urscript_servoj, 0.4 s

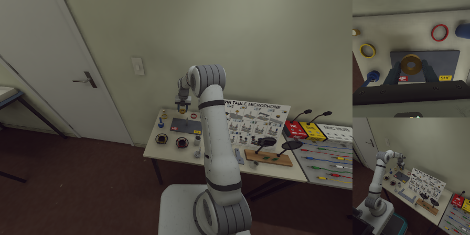R joints -10 44 83 0 52 17, 676 107 113, 1 0 -100, -12 -99 -1, 46. Torso joints 482. Base. Camera 4 151 734, 69 0 -72, 1 -100 0
servoj([-0.1702, 0.7720, 1.4550, 0.0033, 0.9024, 0.2916])
rq_move(147)
set_torso([0.482])
set_base([0.000, 0.000, 0.0000])

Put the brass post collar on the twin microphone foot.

servoj([-0.1407, 0.5966, 1.7091, -0.0063, 0.8273, 0.2426])
rq_move(159)
set_base([0.000, 0.000, -0.0001])
